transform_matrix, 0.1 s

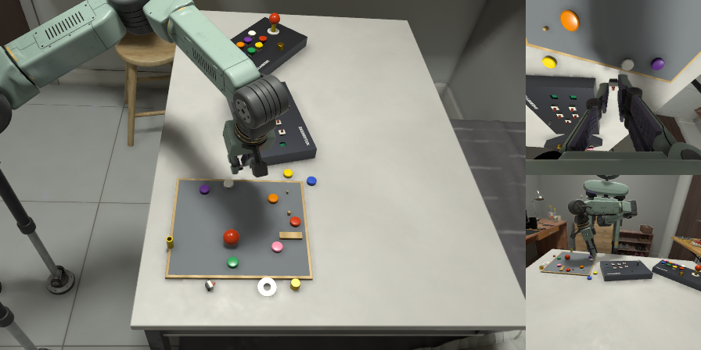R 723 -65 74, -8 33 -94, -98 -21 1, 13. Camera 649 -707 789, 13 64 -76, 99 -11 7
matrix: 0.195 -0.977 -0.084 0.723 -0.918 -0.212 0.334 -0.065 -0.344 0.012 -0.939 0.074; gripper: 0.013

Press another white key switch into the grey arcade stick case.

matrix: 0.104 -0.993 -0.055 0.759 -0.878 -0.118 0.464 -0.048 -0.467 0.000 -0.884 0.078; gripper: 0.007
